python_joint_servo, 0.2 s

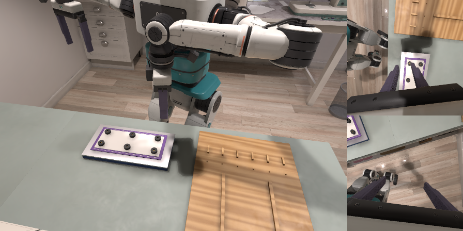R joints 124 80 -95 129 -66 108 -127, 299 -329 230, 0 0 -100, 0 -100 0, 128. L joints 105 46 -94 122 -78 90 -157, 368 165 151, 0 0 -100, 80 61 0, 40. Torso joints 322. Base. Camera 766 479 587, -61 -42 -67, -57 82 0
right.servo_j([2.172, 1.391, -1.660, 2.246, -1.159, 1.887, -2.224])
right.gripper.move(0.128)
left.servo_j([1.830, 0.804, -1.640, 2.122, -1.357, 1.577, -2.749])
left.gripper.move(0.040)
torso.move(0.322)
base.move(0.000, 0.000, 0.000)

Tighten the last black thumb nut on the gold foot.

right.servo_j([2.171, 1.391, -1.661, 2.246, -1.161, 1.887, -2.224])
left.servo_j([1.849, 0.810, -1.660, 2.143, -1.345, 1.565, -2.739])
